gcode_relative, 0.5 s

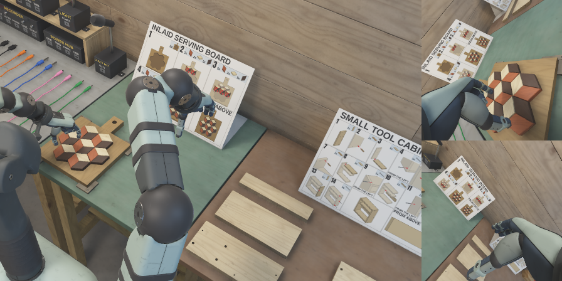R 503 -61 415, 0 0 -100, 100 0 0, 81, tips 13 -10 103, 18 89 104, 3 90 105, -11 90 102. L 488 371 79, 1 0 -100, -89 46 -1, 39, tips 13 -4 105, 13 -76 106, 6 -36 62, -9 -34 55. Base. Camera -133 -423 1145, 61 29 -73, 53 -84 10

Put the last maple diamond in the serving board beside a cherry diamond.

T2 G91 G1 X3.5 Y-53.1 Z62.3 A-0.1 B-0.1 C7.3 S59.8
T2 M100 (thumb) -0.1 9.3 -1.3
T2 M100 (index) 0.0 -9.1 -1.4
